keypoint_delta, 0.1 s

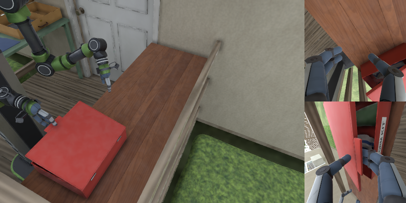R -447 784 568, 66 71 -24, -64 70 30, 20, tips 0 -19 144, 12 19 146, -12 19 146. L -234 792 858, 0 100 0, 42 0 -91, 63, tips 0 41 146, 12 -40 147, -12 -40 147. Base. Camera 973, 3 73 68, 100 -4 0

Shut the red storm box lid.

R493535503503496499497502502t500497502i500502501m500502501 L500500500499500504503500496t500500500i500500500m500500500 B500500500
